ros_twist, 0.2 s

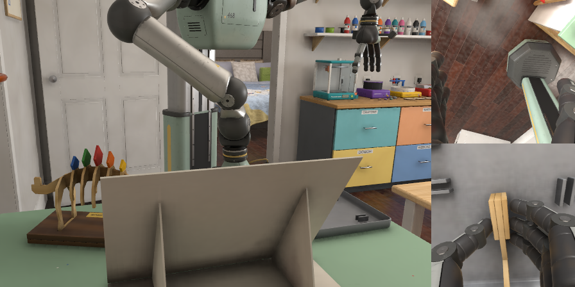R 430 -351 29, 2 5 -100, 87 -50 0, 16, tips 0 -20 146, 23 17 147, 0 14 148, -23 13 147. L 424 350 371, 0 0 -100, 0 -100 0, 126, tips 0 76 145, 23 -74 147, 0 -74 147, -23 -74 147. Base. Camera 1003 -1040 439, -67 70 -25, 72 69 1

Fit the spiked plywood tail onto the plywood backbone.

right_twist: {linear: {x: 0.000, y: 0.000, z: 0.000}, angular: {x: 0.00, y: 0.00, z: 0.00}}
right_gripper: {position: 0.015}
right_thumb: {thumb_x: 0.000, thumb_y: -0.009, thumb_z: 0.000}
right_index: {index_x: 0.000, index_y: -0.019, index_z: 0.000}
right_middle: {middle_x: 0.000, middle_y: 0.010, middle_z: -0.001}
right_ring: {ring_x: 0.000, ring_y: -0.017, ring_z: -0.002}
left_twist: {linear: {x: 0.000, y: 0.000, z: 0.000}, angular: {x: 0.00, y: 0.00, z: 0.00}}
left_gripper: {position: 0.126}
left_thumb: {thumb_x: 0.000, thumb_y: 0.000, thumb_z: 0.000}
left_index: {index_x: 0.000, index_y: 0.000, index_z: 0.000}
left_middle: {middle_x: 0.000, middle_y: 0.000, middle_z: 0.000}
left_ring: {ring_x: 0.000, ring_y: 0.000, ring_z: 0.000}
cmd_vel: {linear: {x: 0.000, y: 0.000}, angular: {z: 0.00}}
